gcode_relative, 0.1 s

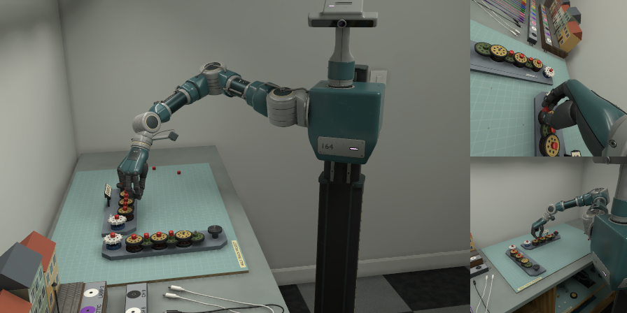R 277 -567 108, 0 -1 -100, 100 3 0, 7, tips 15 35 124, 24 57 126, 6 57 126, -10 40 62, -21 39 56. Base. Camera 1489 213 702, -89 -34 -32, -35 94 -1

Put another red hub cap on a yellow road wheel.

G91 G1 X10.2 Y21.0 Z-0.9 A-0.2 B0.1 C2.4 S0.0
